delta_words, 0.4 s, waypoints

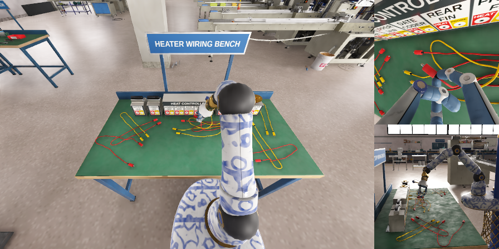R 74 617 605, -38 88 27, 73 47 -50, 15, tips 0 27 100, 9 4 144, -8 4 143. Base. Head 0 49. Camera 711, 0 75 66, 100 0 0

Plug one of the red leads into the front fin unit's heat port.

R right 99 up 2 away 3 cw 31 close 15t500500500i489499494m512498493 B500500500
